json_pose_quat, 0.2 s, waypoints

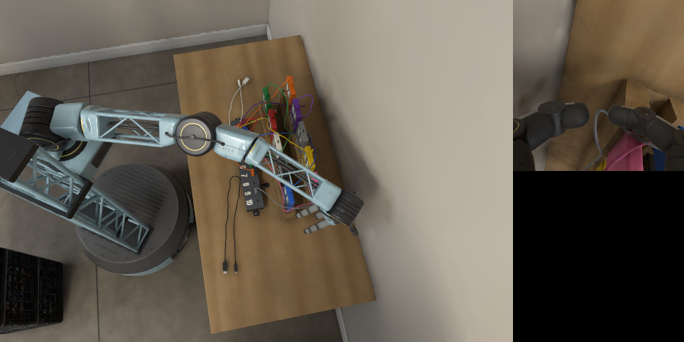R 244 -929 133, 29 3 -96, -75 63 -21, 19, tips 0 -22 157, 30 125 157, 0 21 160, -30 125 157. Base. Camera -185 -817 1420, 32 14 -94, 39 -92 0
{"arm": {"position": [0.244, -0.929, 0.133], "rotation": [0.137, -0.425, 0.893, -0.050], "gripper": 0.019, "thumb": [0.000, -0.022, 0.157], "index": [0.030, 0.125, 0.157], "middle": [0.000, 0.021, 0.160], "ring": [-0.030, 0.125, 0.157]}, "base": [0.000, 0.000, 0.000]}

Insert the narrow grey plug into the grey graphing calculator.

{"arm": {"position": [0.250, -0.922, 0.129], "rotation": [0.138, -0.434, 0.889, -0.043], "gripper": 0.020, "thumb": [0.000, -0.022, 0.158], "middle": [0.000, 0.020, 0.160], "ring": [-0.030, 0.124, 0.157]}}
